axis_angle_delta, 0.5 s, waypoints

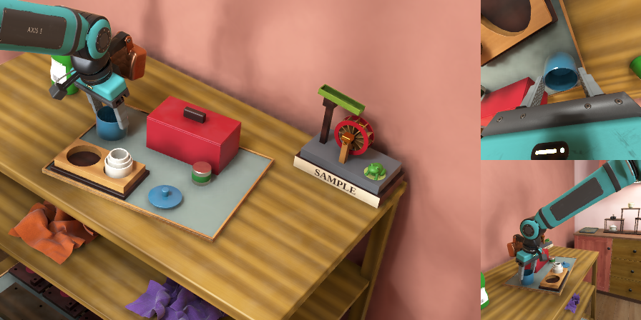R 808 71 56, 29 -3 -96, 9 100 0, 64. Camera -206 -829 1032, 68 39 -62, 56 -83 9

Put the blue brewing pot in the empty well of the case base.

position: -2.7 -0.7 3.6; rotation: 0.00 0.06 -1.00 2.6; gripper: 6.0
